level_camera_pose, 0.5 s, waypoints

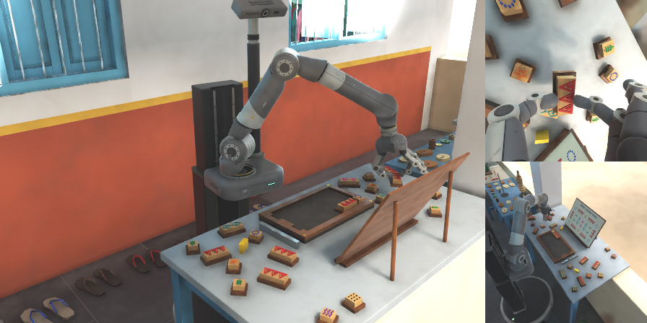R 576 686 1576, 23 97 -5, 95 -24 -20, 24, tips 0 -26 158, 30 107 169, 0 22 160, -30 110 169. Base. Camera 1652, -1 36 93, 100 2 0
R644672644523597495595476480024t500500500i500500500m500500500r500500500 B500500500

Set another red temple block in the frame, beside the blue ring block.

R616671639522597506594477527011t500506498i500489507m500490496r500491505 B500500501
